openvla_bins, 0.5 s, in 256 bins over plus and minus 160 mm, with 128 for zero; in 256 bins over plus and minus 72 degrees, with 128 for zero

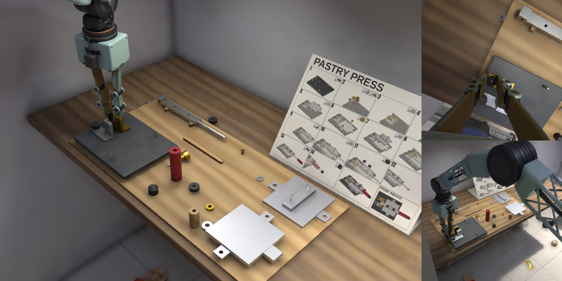R -291 -87 1407, 0 80 60, 88 28 -38, 26. Base. Camera 844, 0 -80 -60

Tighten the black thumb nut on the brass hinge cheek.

127 128 128 128 111 116 60 128 128 128
